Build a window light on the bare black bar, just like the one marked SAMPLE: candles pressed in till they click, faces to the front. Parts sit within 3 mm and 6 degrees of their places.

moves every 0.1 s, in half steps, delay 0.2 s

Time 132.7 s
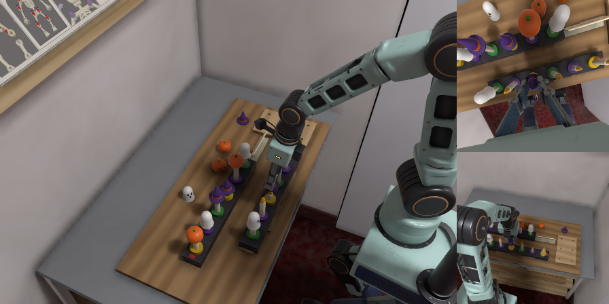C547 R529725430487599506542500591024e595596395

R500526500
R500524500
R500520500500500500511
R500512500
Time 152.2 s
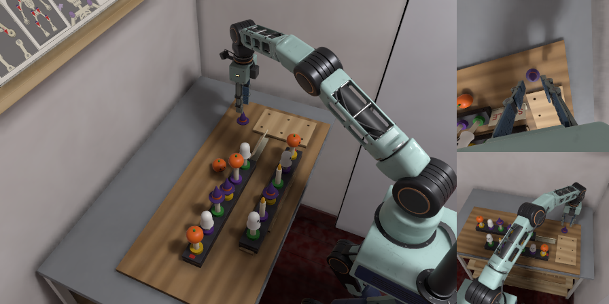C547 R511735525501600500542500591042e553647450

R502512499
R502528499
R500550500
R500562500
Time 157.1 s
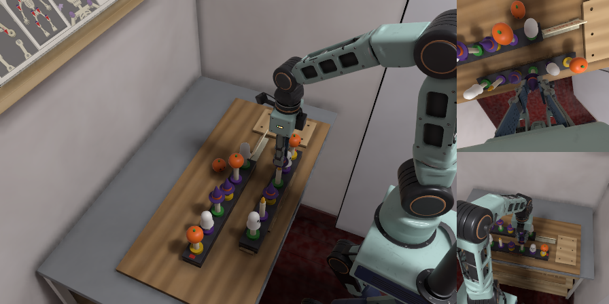C547 R536715444500600500541500591024e593596398

R500512503
R498526504
R497530502
R498526501
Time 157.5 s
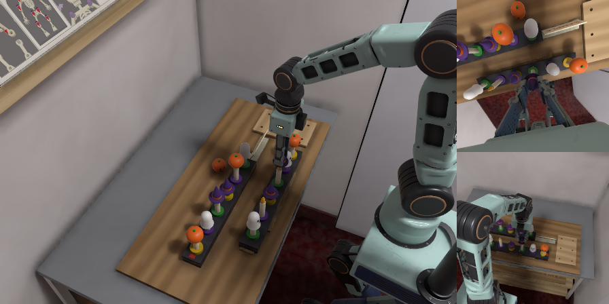C547 R536717444500600500541500591024e591597398

R502524499
R500520500500502500511
R500512500
hold
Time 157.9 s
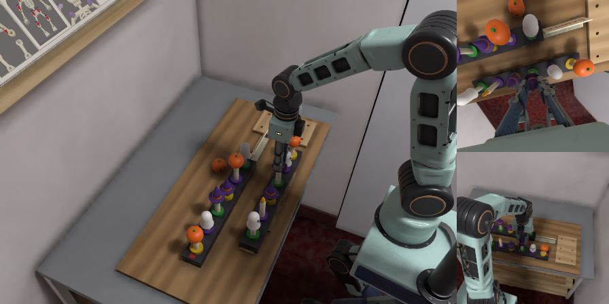C547 R536723444500600500542500591024e588598399

hold
hold
hold
R500482500
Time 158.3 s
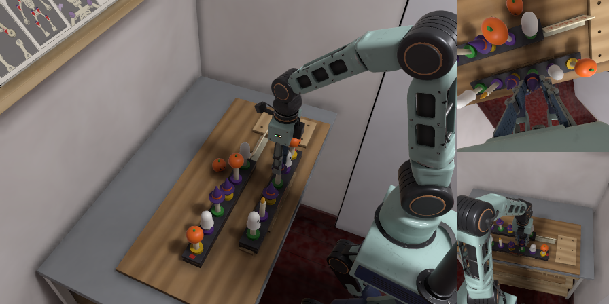C547 R536724444500600500542500591036e587598399

R497462502
R484436509
R467426516500502500522
R438444527500508500500
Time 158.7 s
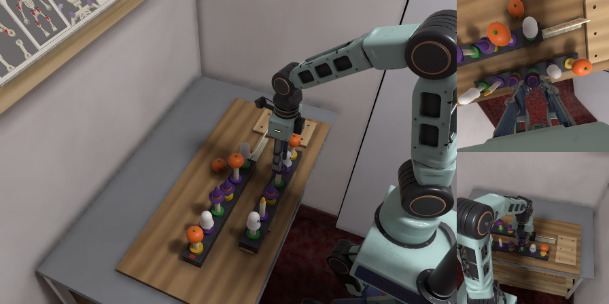C547 R535716445500600500542500591036e591597398

R415474540500516500500e420522511
R400500547499520498500e397536516
R397514549500520500500
R399524549500520500500
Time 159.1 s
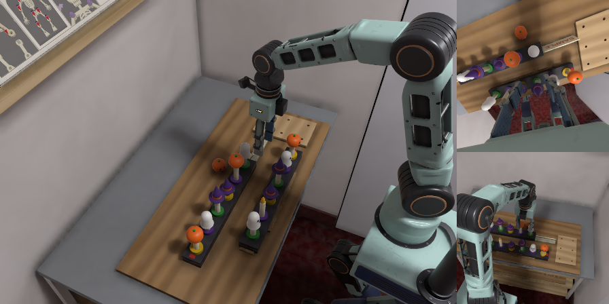C547 R518708453500600500551500586058e578601400

R405530547501520502500
R413550541501518502500
R427572536501514502500
R448590525501508502500
